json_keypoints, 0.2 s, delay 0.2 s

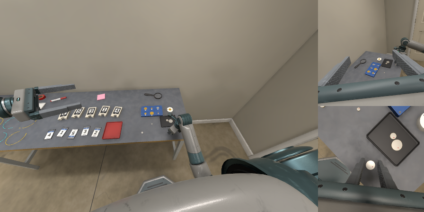R 477 -208 25, 26 14 -96, 49 -87 0, 39. L 543 256 469, 35 -90 -26, -93 -36 -3, 128. Camera 129 -17 798, 62 -16 -77, -25 -97 0
{"right": {"points": [446.4, -225.4, 139.3, 462.8, -182.6, 24.5, 491.4, -234.2, 24.5]}, "left": {"points": [501.1, 364.4, 500.1, 474.1, 230.1, 466.9, 612.4, 282.7, 471.4]}}

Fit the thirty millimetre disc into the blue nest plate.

{"right": {"points": [447.2, -225.5, 126.0, 463.9, -182.7, 11.2, 492.5, -234.3, 11.3]}, "left": {"points": [500.6, 364.5, 500.3, 473.6, 230.1, 467.2, 611.8, 282.7, 471.7]}}
